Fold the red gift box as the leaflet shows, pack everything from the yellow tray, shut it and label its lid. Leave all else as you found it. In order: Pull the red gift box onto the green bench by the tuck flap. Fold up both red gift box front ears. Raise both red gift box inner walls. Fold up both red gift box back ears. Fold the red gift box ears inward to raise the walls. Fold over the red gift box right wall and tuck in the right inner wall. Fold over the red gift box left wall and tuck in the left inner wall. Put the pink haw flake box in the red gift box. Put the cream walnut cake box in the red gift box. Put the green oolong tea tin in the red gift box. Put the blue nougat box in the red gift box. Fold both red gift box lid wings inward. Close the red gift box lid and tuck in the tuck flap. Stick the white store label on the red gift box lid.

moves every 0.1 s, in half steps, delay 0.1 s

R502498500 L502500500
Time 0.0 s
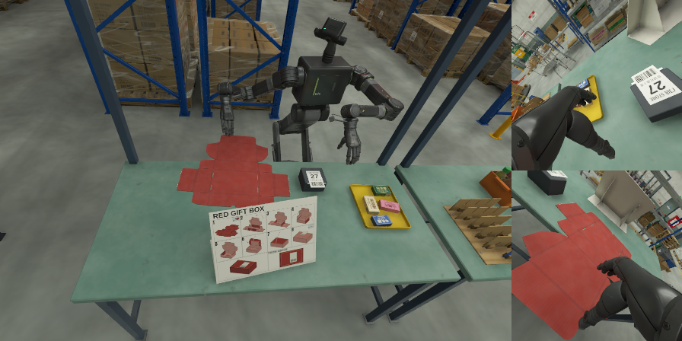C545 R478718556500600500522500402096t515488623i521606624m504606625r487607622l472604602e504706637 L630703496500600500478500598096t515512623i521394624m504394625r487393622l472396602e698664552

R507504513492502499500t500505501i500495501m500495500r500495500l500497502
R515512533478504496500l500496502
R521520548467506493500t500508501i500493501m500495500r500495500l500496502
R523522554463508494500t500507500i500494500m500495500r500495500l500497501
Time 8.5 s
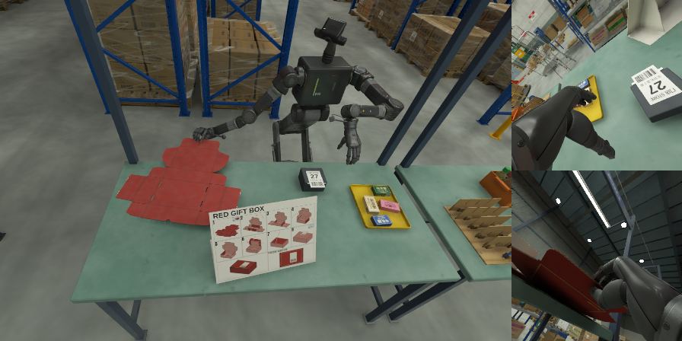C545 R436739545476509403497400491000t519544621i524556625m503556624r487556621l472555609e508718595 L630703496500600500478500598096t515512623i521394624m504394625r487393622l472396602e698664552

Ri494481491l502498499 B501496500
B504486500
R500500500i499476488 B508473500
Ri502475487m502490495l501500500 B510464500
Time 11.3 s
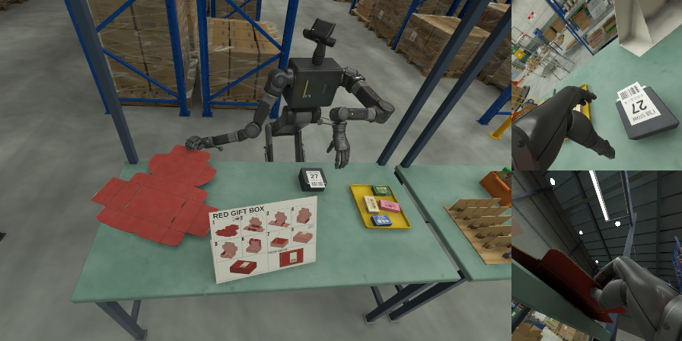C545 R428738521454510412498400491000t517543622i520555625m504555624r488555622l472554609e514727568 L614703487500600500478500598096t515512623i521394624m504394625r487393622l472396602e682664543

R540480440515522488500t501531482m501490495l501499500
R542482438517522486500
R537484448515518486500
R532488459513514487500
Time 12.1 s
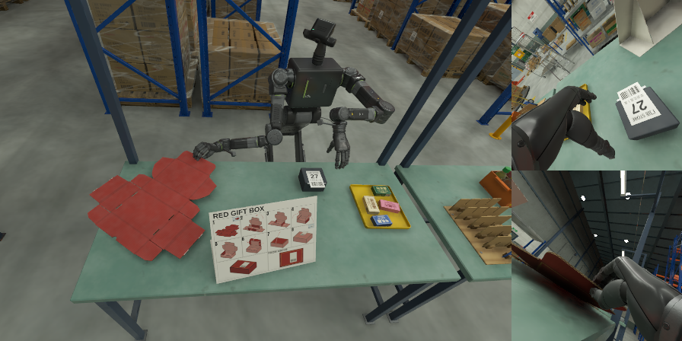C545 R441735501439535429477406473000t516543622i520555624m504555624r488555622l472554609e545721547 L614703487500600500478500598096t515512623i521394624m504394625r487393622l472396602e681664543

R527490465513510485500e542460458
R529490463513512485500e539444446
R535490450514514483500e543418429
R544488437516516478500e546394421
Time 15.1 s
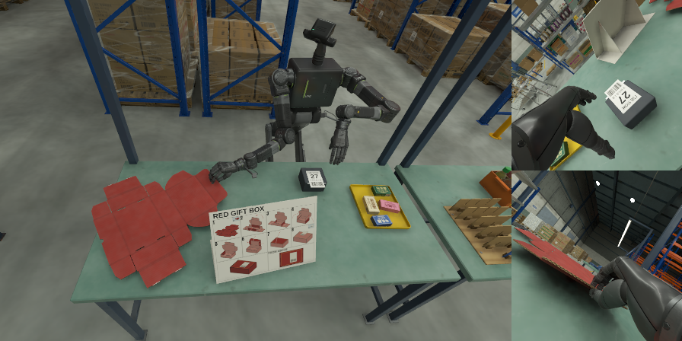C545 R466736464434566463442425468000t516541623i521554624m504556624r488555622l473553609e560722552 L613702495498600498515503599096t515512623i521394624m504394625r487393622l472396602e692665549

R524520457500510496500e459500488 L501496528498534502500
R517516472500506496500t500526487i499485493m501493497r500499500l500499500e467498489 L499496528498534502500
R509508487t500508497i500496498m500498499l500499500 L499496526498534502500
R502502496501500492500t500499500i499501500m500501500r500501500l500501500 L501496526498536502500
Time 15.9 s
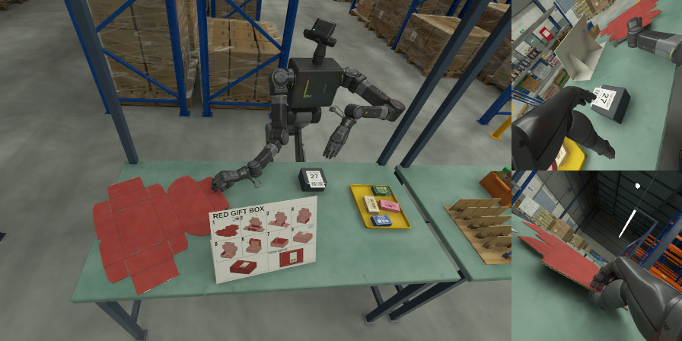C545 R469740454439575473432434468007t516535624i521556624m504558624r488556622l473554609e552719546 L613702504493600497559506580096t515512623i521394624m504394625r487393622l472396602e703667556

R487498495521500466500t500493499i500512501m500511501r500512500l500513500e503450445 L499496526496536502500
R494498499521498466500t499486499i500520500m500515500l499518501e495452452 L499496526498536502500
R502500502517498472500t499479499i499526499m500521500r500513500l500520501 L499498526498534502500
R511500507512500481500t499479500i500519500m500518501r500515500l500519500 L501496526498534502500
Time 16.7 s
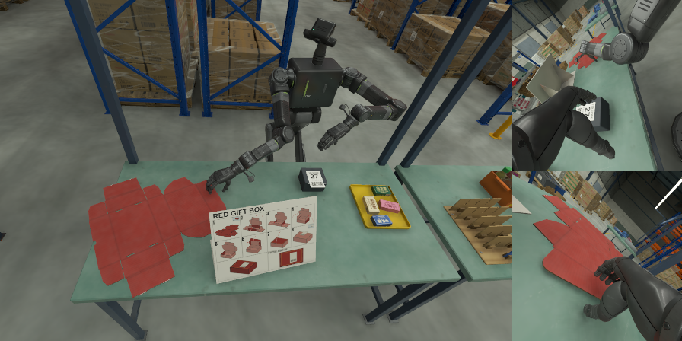C545 R471741455469595491416469456061t515509624i521585625m504585625r488582622l473585610e554707533 L612702514489599498590511541096t515512623i521394624m504394625r487393622l472396602e707669560

R536402521488474505500t500501500e494546545 L499496526498534502500
R545412526487470507500e479556556 L501496526498536502500
R551422529487468511500e464562566 L501496526498536502500
R557430531485466512500e449562573 L499498526498536502500
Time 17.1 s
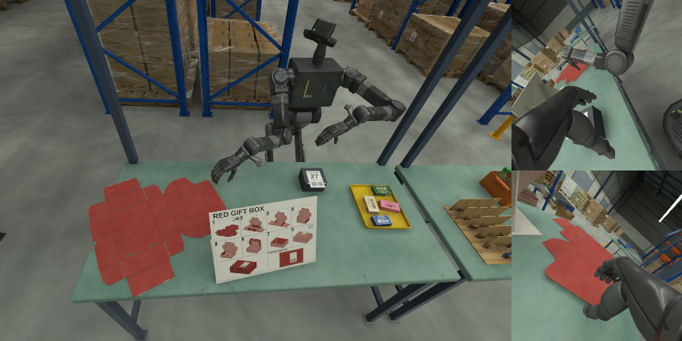C545 R478723459469593480425463446061t515509625i521584626m504585625r487585622l472587610e554716542 L611701519488599499598512518096t515512623i521394624m504394625r487393622l472396602e707670560

R559436532485466512500e435554575 L499498526498534502500
R555442531487468509500e428540567 L498498524498530502500
R534464521493480507500e450522541 L500498516498520502500
R511486509e479506516
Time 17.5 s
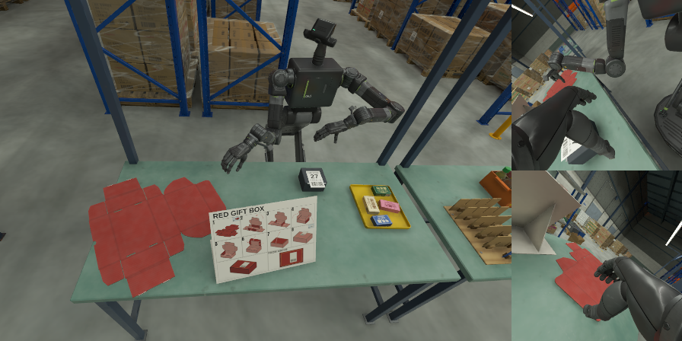C545 R490710465468587463443451434061t515509625i521584626m504585625r487585622l472587610e542727557 L611701524486599501599514494096t515512623i521394624m504394625r487393622l472396602e705672560

hold
hold
R500498502
L500498502
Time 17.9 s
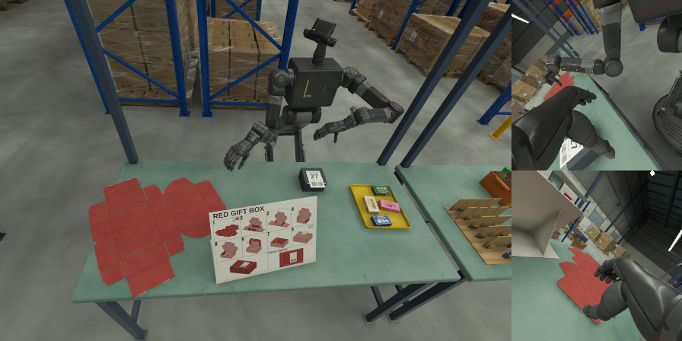C545 R492709465468587462445450433061t515509625i521584626m504585625r487585622l472587610e539728559 L611701525485599501598515490096t515512623i521394624m504394625r487393622l472396602e705673560

hold
R498496504 L500496504
hold
R498496504
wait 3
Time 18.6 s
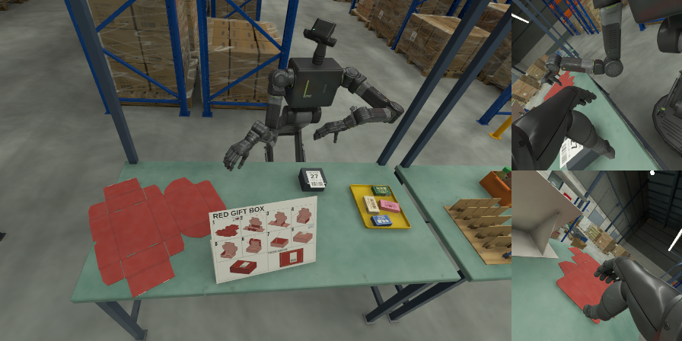C545 R491708466468587462445450433061t515509625i521584626m504585625r487585622l472587610e539728559 L611701525485599501598515490096t515512623i521394624m504394625r487393622l472396602e705672559

R502496502
R502492498496500500500
R501486494492498503500
R501478488489496507500
R502470482485496512500e480502504
R506464475481494514500e474502505
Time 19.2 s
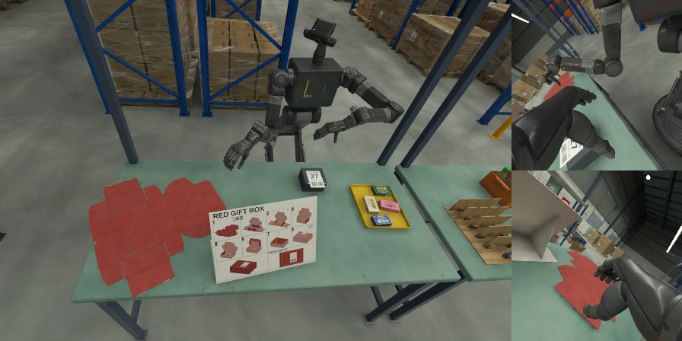C545 R491706464467584457447446435061t515509625i521584626m504585625r487585622l472587610e538728559 L611701525485599501598515490096t515512623i521394624m504394625r487393622l472396602e705672559

R509456471475492514500e473500507
R515448466472488517500e473500507
R523444464468484519500e469498509
R534442462466478519500e465498509
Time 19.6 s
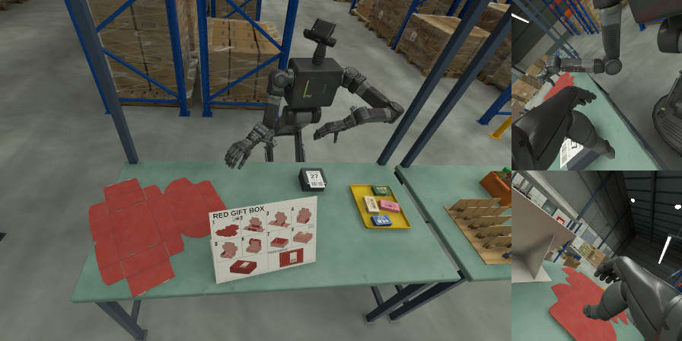C545 R493697457461572443457431442061t515509625i521584626m504585625r487585622l472587610e533728560 L611701525485599501598515490096t515512623i521394624m504394625r487393622l472396602e705673559

R549440463464474520500e461498512
R563440466462468520500e457496512
R576444472462462520500e455494512
R590454479464454520500e451492515
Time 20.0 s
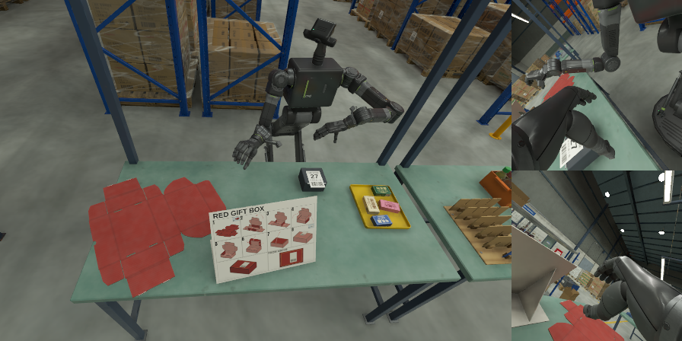C545 R502684448465549420477413456061t515509625i521584626m504585625r487585622l472587610e525727562 L611701525485599501598515490096t515512623i521394624m504394625r487393622l472396602e705673559

R605466488468448519500e449490515
R618478498472442519500e449488515
R628494514475434516500e447486515
R628506532477430514500e449484517
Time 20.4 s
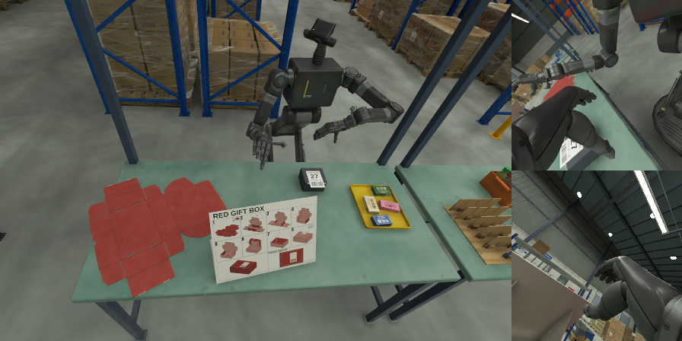C545 R524677444491526404502403474061t515509625i521584626m504585625r487585622l472587610e515725564 L611701525485599501598515490096t515512623i521394624m504394625r487393622l472396602e705673559

R612500551479430512500e455486516
R585474572475436509500e467490515
R563454590471440509500e479496514
R546442604467442507500e487498515
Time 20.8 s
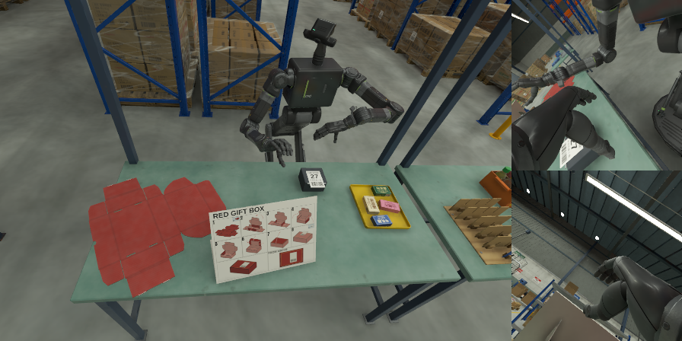C545 R548676454535511407519402495061t515509625i521584626m504585625r488585622l472587610e507723568 L611701525485599501598515490096t515512623i521394624m504394625r487393622l472396602e705673559

R545450610469442513500e489496509
R572458616478432526500e477482488
R607476604494426545500e453452456
R619500587512428559500e437424434
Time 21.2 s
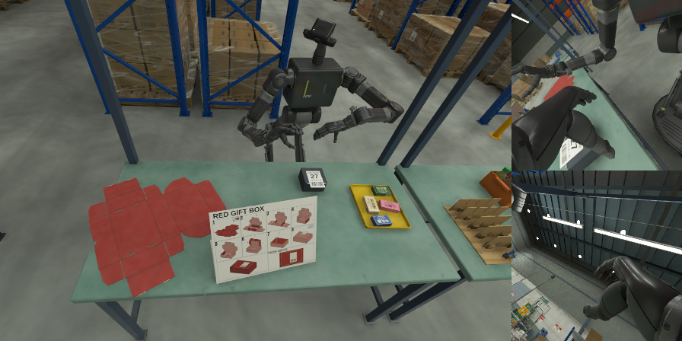C545 R561666477571501430524406524061t515509625i521584626m504585625r488585622l472587610e503722569 L611701525485599501598515490096t515512623i521394624m504394625r487393622l472396602e705673559

R597526571523442568500e433408434
R564548562529458571500e436404446
R529562553531474573500e440404460
R498566542533488571500e445406473
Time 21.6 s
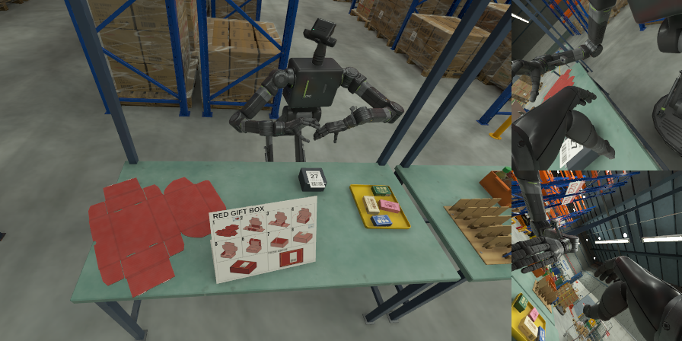C545 R581673494583544467553420528061t515509625i521584626m504585625r488585622l472587610e491705557 L611701525485599501598515490096t515512623i521394624m504394625r487393622l472396602e705672559

R475564531533498567500e450410485
R458560522530506561500e457418494
R447556517528512556500e462426504
R441546514525518550500e467434509
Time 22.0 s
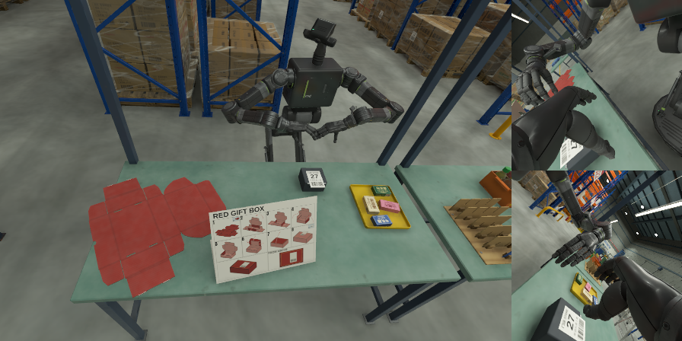C545 R576688501553583485584449515061t515509625i521584626m504585625r488585622l472587610e480687553 L611701525485599501598515490096t515512623i521394624m504394625r487393622l472396602e705673559

R441536510520520542500e471444513
R445530509517520534500e477458514
R450522507513518529500e481464514
R462514506510514523500e487472509
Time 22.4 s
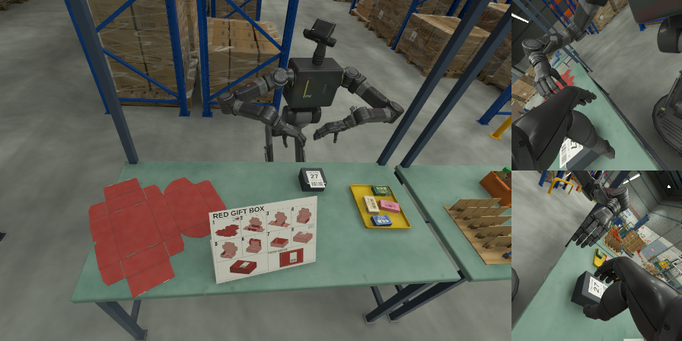C545 R562698503523597494597477497061t515509625i521584626m504585625r488585622l472587610e474675556 L611701525485599501598515490096t515512623i521394624m504394625r487393622l472396602e705673559

R472508505508512515500e493482507
R484504504505508510500e494488505
hold
hold
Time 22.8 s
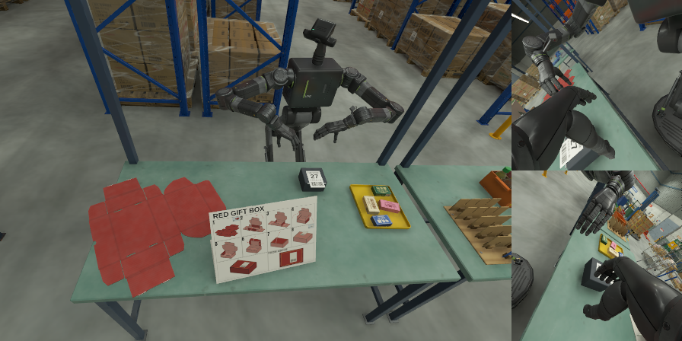C545 R555701504511599499599489487061t515509625i521584626m504585625r488585622l472587610e472671557 L611701525485599501598515490096t515512623i521394624m504394625r487393622l472396602e705673559

hold
hold
R502498502
hold
R504500502
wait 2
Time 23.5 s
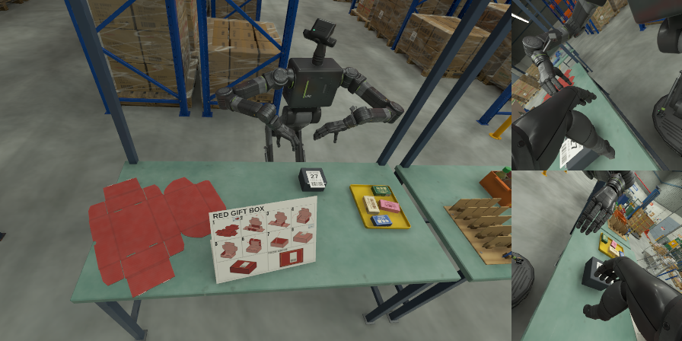C545 R555701504511599499599489487061t515509625i521584626m504585625r488585622l472587610e472670557 L611701525485599501598515490096t515512623i521394624m504394625r487393622l472396602e705673559

hold
B500499500
B498496500
B496492499
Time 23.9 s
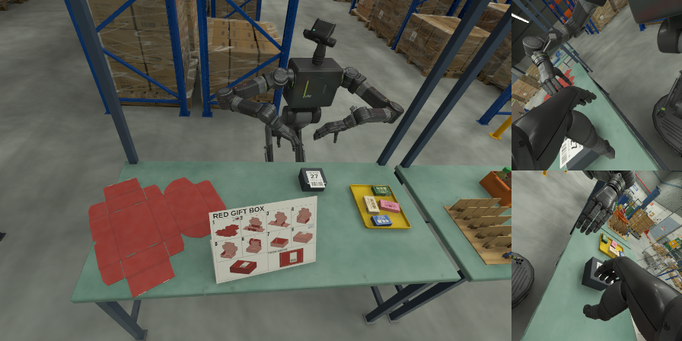C545 R555701504510599499599490487061t515509625i521584626m504585625r488585622l472587610e472671557 L611701525485599501598515490096t515512623i521394624m504394625r487393622l472396602e705673559

L498498504500500498500 B494487499
B493482499
B491477499
L498498500 B488473498
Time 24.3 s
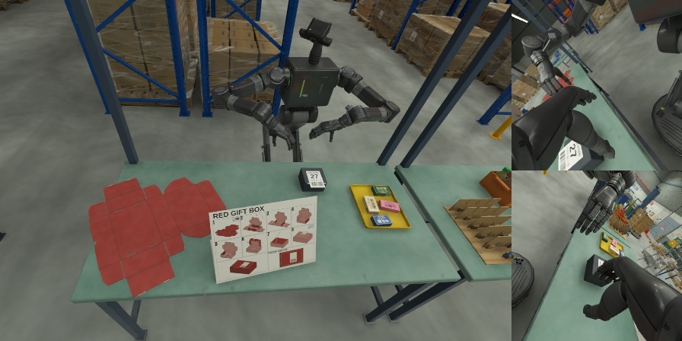C545 R548701505510599499599490487061t515509625i521584626m504585625r488585622l472587610e466671559 L604701527486599501599514490096t515512623i521394624m504394625r487393622l472396602e699672560

B486470498
B485466498
B484461498
B482458498
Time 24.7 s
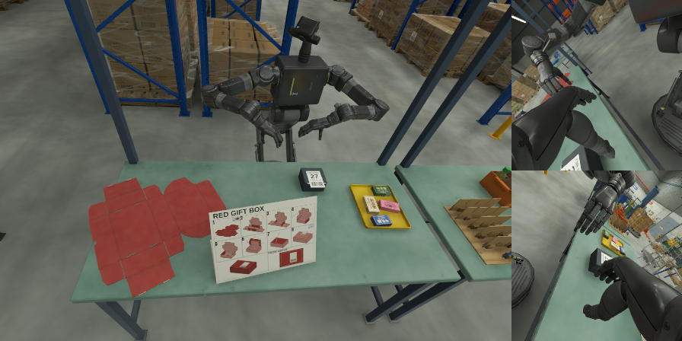C545 R533701509510599499598490486061t515509625i521584626m504585625r488585622l472587610e452671562 L588701530486599502598514489096t515512623i521394624m504394625r487393622l472396602e685672562

B480455497
B479451497
B478447497
B477446497
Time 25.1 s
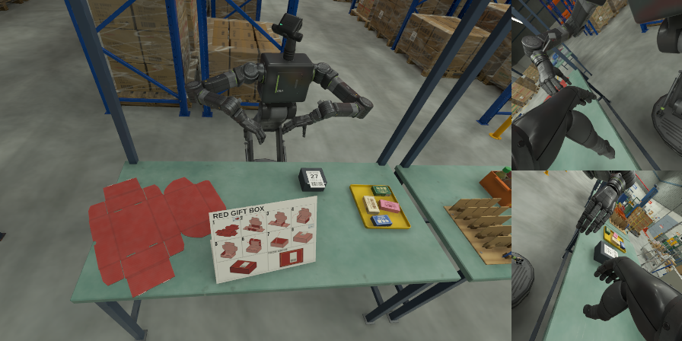C545 R509701514510599499598490485061t515509625i521584626m504585625r488585622l472587610e430671568 L565701534486599502598514489096t515512623i521394624m504394625r487393622l472396602e663672566

B475443496
B474440496
B474439496
B473438496
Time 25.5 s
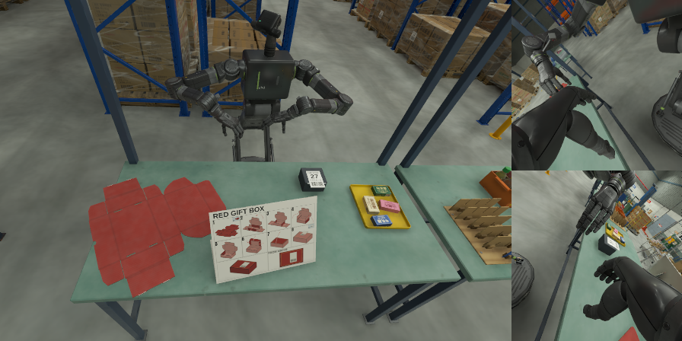C545 R481701520510599499598490484061t515509625i521584626m504585625r488585622l472587610e403671575 L537701539486599502598514487096t515512623i521394624m504394625r487393622l472396602e635672570

B472437496
B472436496
B472436496
B472435496
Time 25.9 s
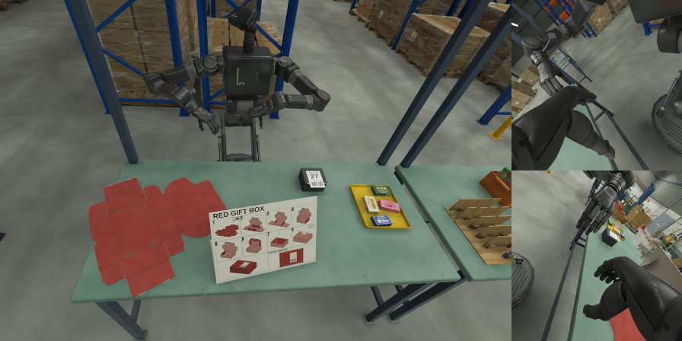C545 R449701527511599498598489483061t515509625i521584626m504585625r488585622l472587610e372671583 L505701546486599502598514486096t515512623i521394624m504394625r487393622l472396602e605672576

B472434496
B472435496
B472436496
B473437497
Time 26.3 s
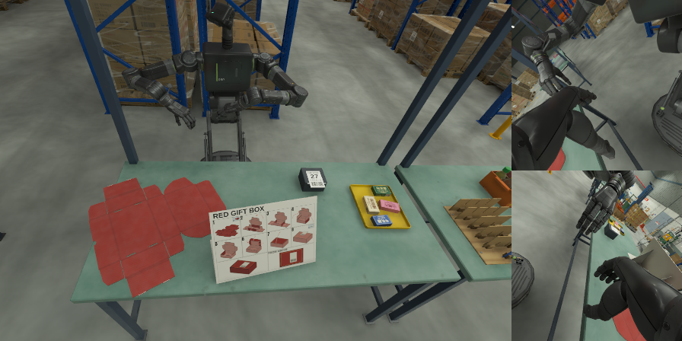C545 R417701535511599498598489482061t515509625i521584626m504585625r488585622l472587610e341671592 L473701553486599502598514485096t515512623i521394624m504394625r487393622l472396602e573672582

B474439497
B474440496
B475442496
B476444497
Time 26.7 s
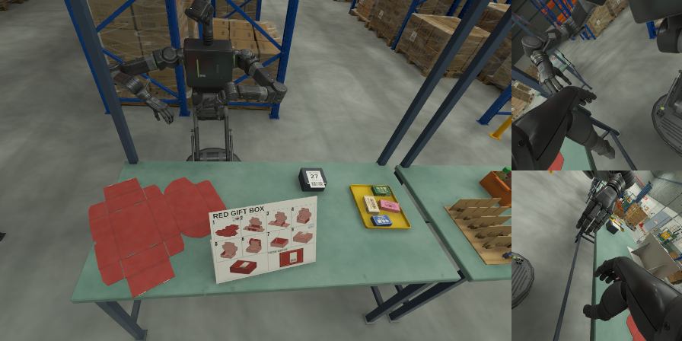C545 R387701543510599498598490480061t515509625i521584626m504585625r488585622l472587610e311671600 L444701561486599502598514484096t515512623i521394624m504394625r487393622l472396602e544672588

B477447497
B478450497
B479453497
B481456497
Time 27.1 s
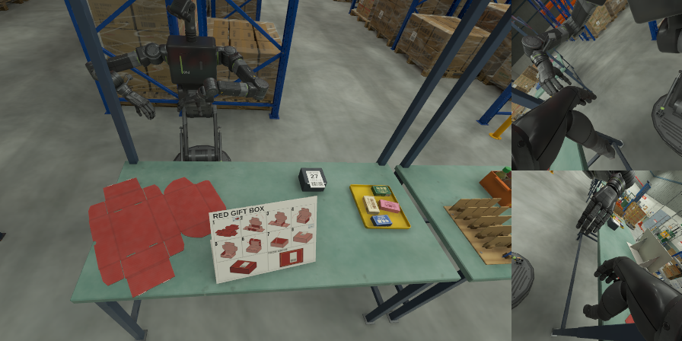C545 R362701550511599498597489479061t515509625i521584626m504585625r488585622l472587610e286671608 L419701567486599502598514483096t515512623i521394624m504394625r487393622l472396602e518672593

B483460497
B485464498
B486468498
B488472498
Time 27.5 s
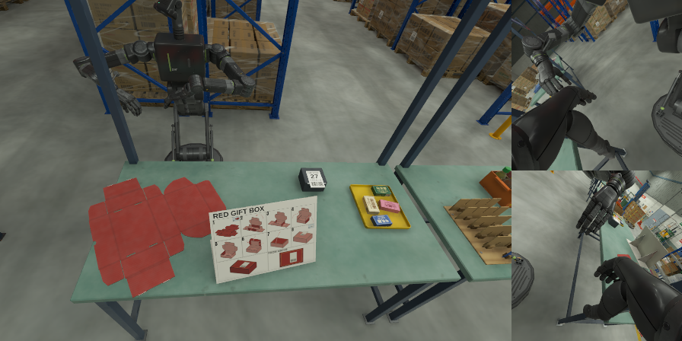C545 R343701555510599498597489479061t515509625i521584626m504585625r488585622l472587610e266671614 L400701572486599502597514482096t515512623i521394624m504394625r487393622l472396602e499672598

B489476499
B491480499
B493485499
B496489499
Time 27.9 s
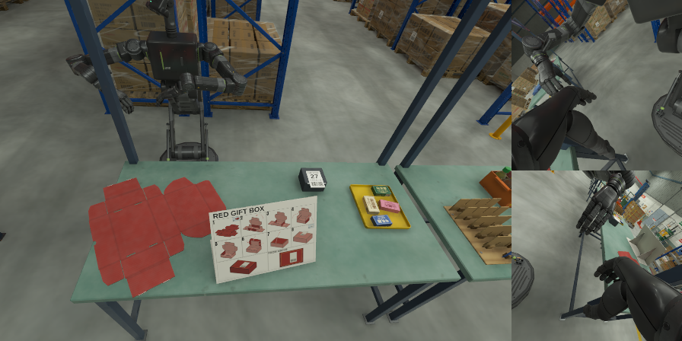C545 R332701559510599498597489478061t515509625i521584626m504585625r488585622l472587610e255671618 L389701575486599502597514482096t515512623i521394624m504394625r487393622l472396602e487672601

B498494500
hold
B500498502
B499495504
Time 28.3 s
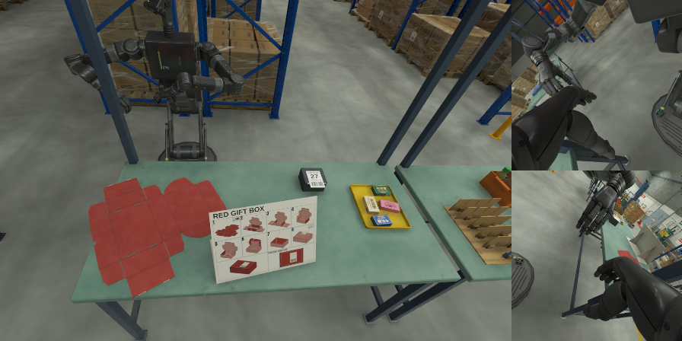C545 R330701559510599498597489478061t515509625i521584626m504585625r488585622l472587610e251671619 L387701575486599503597514482096t515512623i521394624m504394625r487393622l472396602e484672601

B499492507
B499489509
B499486511
B498483513
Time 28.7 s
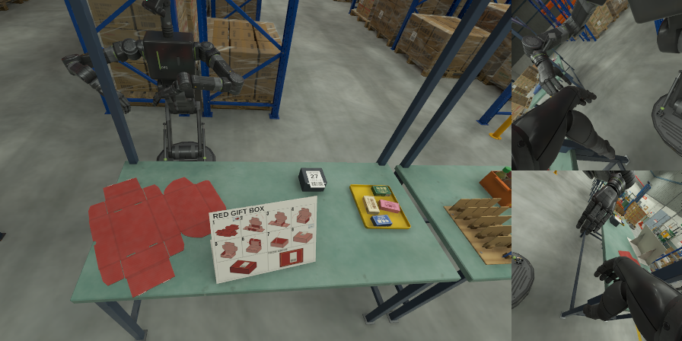C545 R328701558510599498598490481061t515509625i521584626m504585625r488585622l472587610e249671617 L385701575486599502598514484096t515512623i521394624m504394625r487393622l472396602e481672603

B498481516
B498478519
B498476521
B497473522
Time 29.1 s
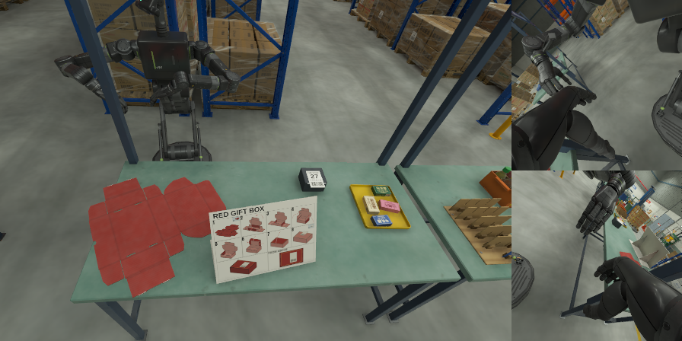C545 R325701555510599499598490486061t515509625i521584626m504585625r488585622l472587610e243671610 L380701575486599502598514489096t515512623i521394624m504394625r487393622l472396602e476672608

B497470525
B497467527
B497465529
R500498500 B497462531
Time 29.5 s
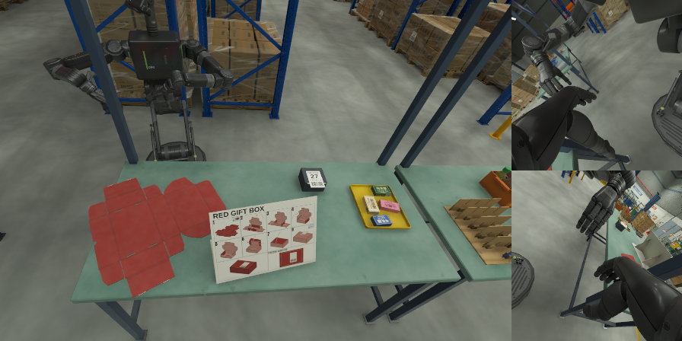C545 R320701550510599500599490493061t515509625i521584626m504585625r488585622l472587610e234671599 L374701575486599500599514497096t515512623i521394624m504394625r487393622l472396602e467672614

B497460533
B496458535
B496456537
B496453539
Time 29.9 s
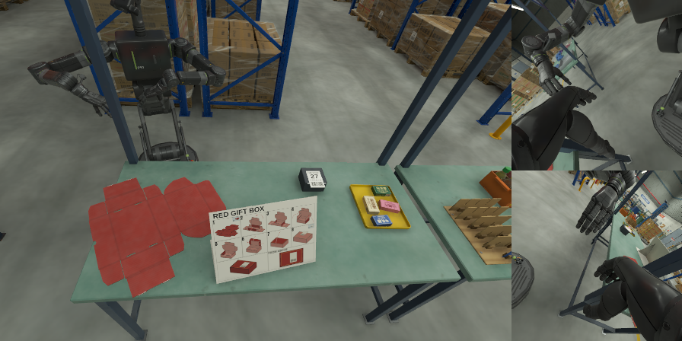C545 R314701543510599501599490504061t515509625i521584626m504585625r488585622l472587610e224671584 L365701574486599499599514507096t515512623i521394624m504394625r487393622l472396602e453672622

B496452540
B496449542
B496447544
B496445545
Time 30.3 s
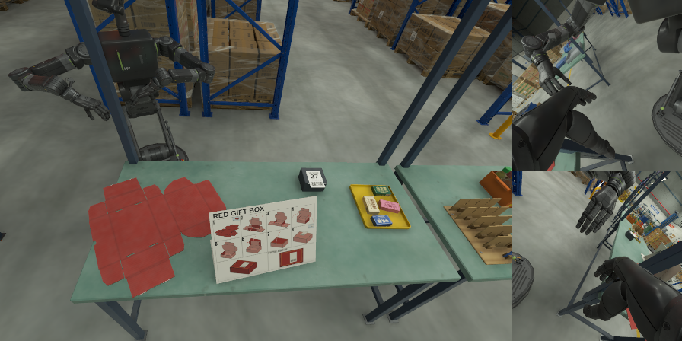C545 R307701534510599502598490516061t515509625i521584626m504585625r488585622l472587610e213671563 L354701571486599497597514520096t515512623i521394624m504394625r487393622l472396602e436672630

B496444546
B496442548
B496441549
B496441550
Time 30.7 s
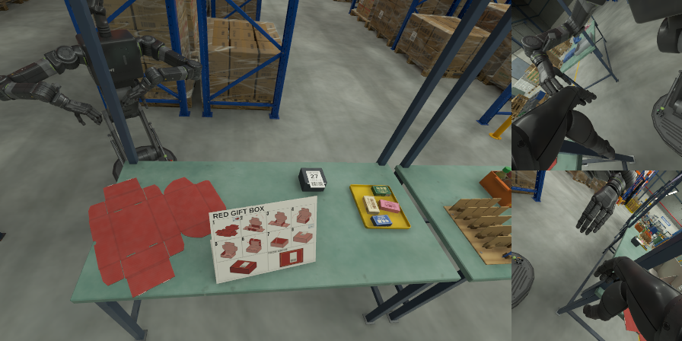C545 R302701523510599503595489531061t515509625i521584626m504585625r488585622l472587610e205671538 L342701566487599495593514534096t515512623i521394624m504394625r487393622l472396602e415672636

B496439551
B496438551
B496436552
B496435554
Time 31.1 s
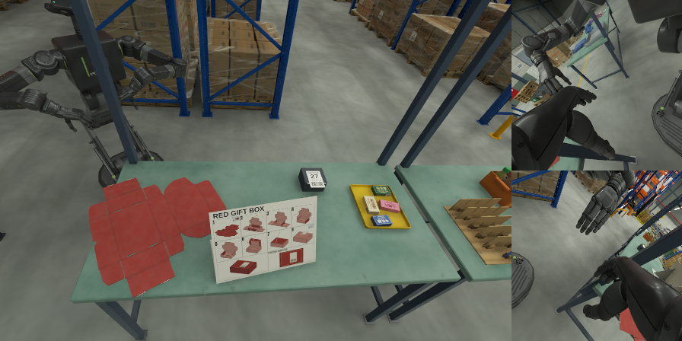C545 R297701509509599505589489545061t515509625i521584626m504585625r488585622l472587610e199671510 L331701559488599493587514548096t515512623i521394624m504394625r487393622l472396602e392672640

B496434555
B496435554
B496434555
B496433556
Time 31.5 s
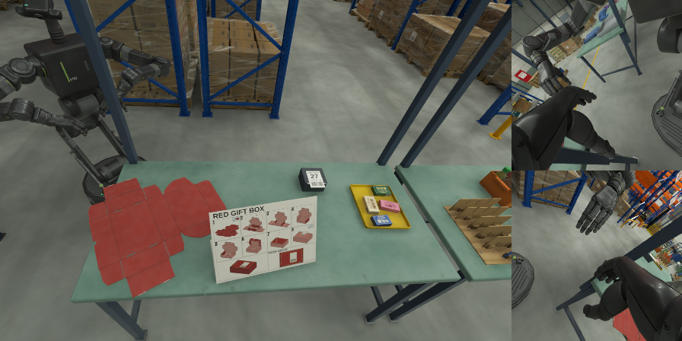C545 R295701495508599507580489559061t515509625i521584626m504585625r488585622l472587610e199671479 L320701549489599491577514562096t515512623i521394624m504394625r487393622l472396602e367672639

B496432556
B496433556
B495432556
B495433556
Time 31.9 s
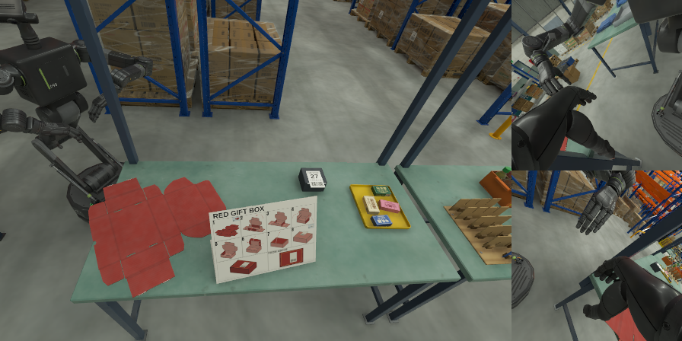C545 R296701480507599508568489572061t515509625i521584626m504585625r488585622l472587610e203671447 L311701537491599490565514574096t515512623i521394624m504394625r487393622l472396602e342672634

B496433556
B496433556
B496434554
B496434554
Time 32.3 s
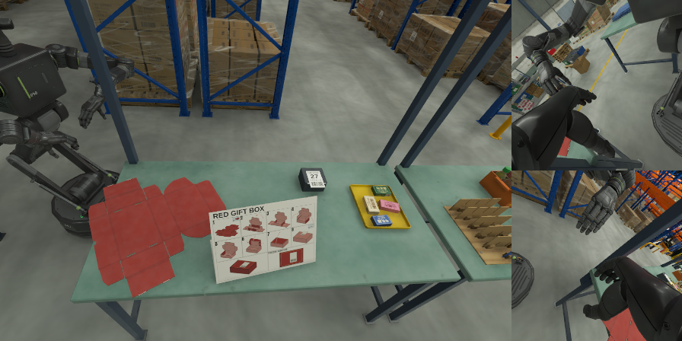C545 R299701465506599509555489583061t515509625i521584626m504585625r488585622l472587610e213671417 L304701524493599488552514584096t515512623i521394624m504394625r487393622l472396602e317672625

B496434555
B496436554
B496437552
B496439551
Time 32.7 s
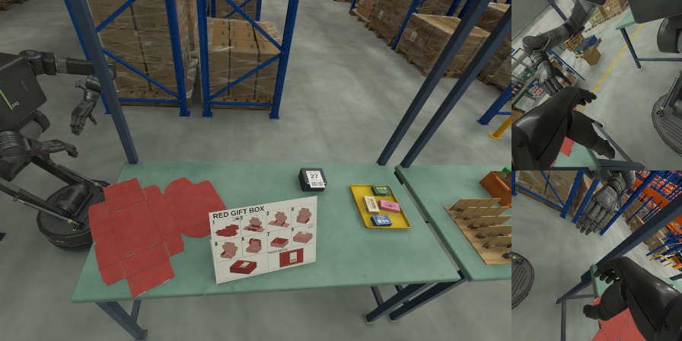C545 R304701451504599510540489591061t515509625i521584626m504585625r488585622l472587610e228671390 L299701511495599487537514592096t515512623i521394624m504394625r487393622l472396602e296672612

B496439551
B496440550
B495442548
B495443547
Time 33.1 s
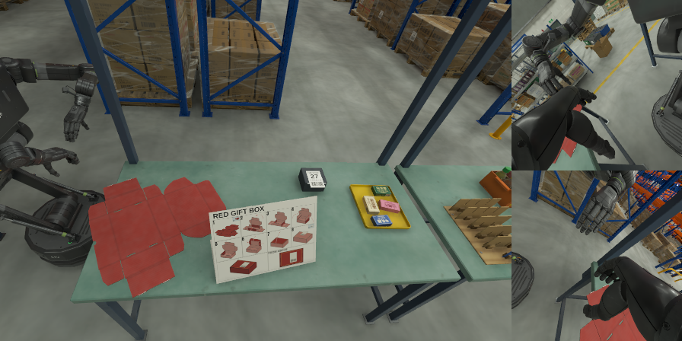C545 R311701440502599510526489596061t515509625i521584626m504585625r488585622l472587610e246671367 L297701498497599486522514596096t515512623i521394624m504394625r487393622l472396602e278672598

B496445546
B497446545
B496449542
B496451540
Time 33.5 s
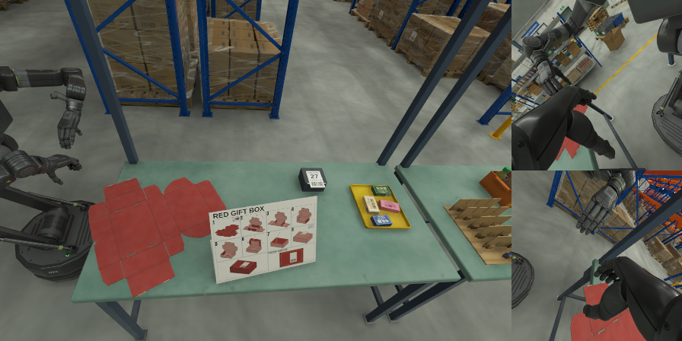C545 R319701430501599511512489599061t515509625i521584626m504585625r488585622l472587610e265671349 L297701485499599486509514599096t515512623i521394624m504394625r487393622l472396602e263672581

B496453539
B496455538
B496456536
B497459534
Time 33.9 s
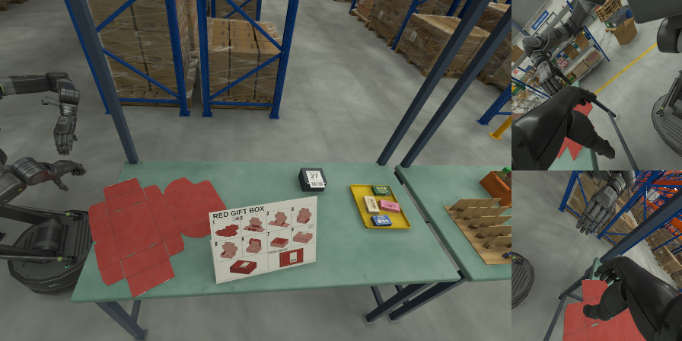C545 R327701423500599511500489599061t515509625i521584626m504585625r488585622l472587610e283671335 L298701475501599486497514599096t515512623i521394624m504394625r487393622l472396602e253672566

B497461532
B497464530
B497467528
B497469526
